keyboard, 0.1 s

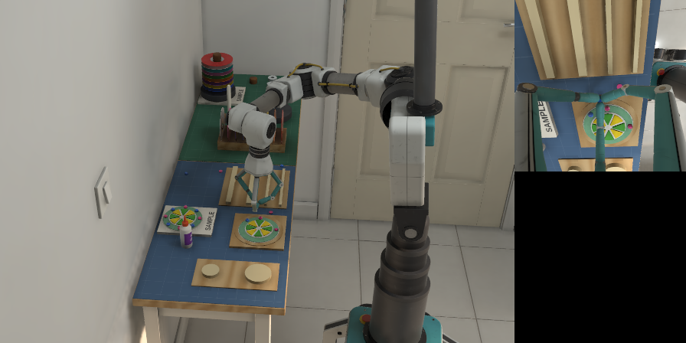R 2 1322 1765, -3 100 0, 78 2 -63, 5, tips 0 -8 167, 7 4 167, -10 5 168. Base. Camera 2099, 0 56 83, 100 0 0

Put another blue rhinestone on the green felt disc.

> d2 f1 s7 q8 x5 thumb 0 1 -1 index -1 -1 -1 middle 1 0 -1
